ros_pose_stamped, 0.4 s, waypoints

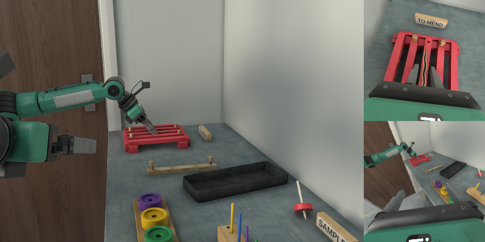R 439 -163 222, 48 79 -37, 86 -51 3, 110. L 737 449 41, 61 -7 -79, -12 -99 -1, 31. Base. Camera 478 -686 386, 30 92 -26, 95 -31 -2
right_pose: {position: {x: 0.4391, y: -0.1634, z: 0.2216}, orientation: {x: -0.716, y: -0.416, z: -0.493, w: 0.267}}
right_gripper: {position: 0.1100}
left_pose: {position: {x: 0.7373, y: 0.4489, z: 0.0411}, orientation: {x: 0.943, y: -0.057, z: 0.327, w: 0.017}}
left_gripper: {position: 0.0306}
base: {forward: 0.0000, left: 0.0000, turn_left: 0.000}

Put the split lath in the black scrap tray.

right_pose: {position: {x: 0.4393, y: -0.1634, z: 0.2215}, orientation: {x: -0.715, y: -0.416, z: -0.494, w: 0.267}}
left_pose: {position: {x: 0.7383, y: 0.4474, z: 0.0415}, orientation: {x: 0.943, y: -0.057, z: 0.326, w: 0.017}}
left_gripper: {position: 0.0000}
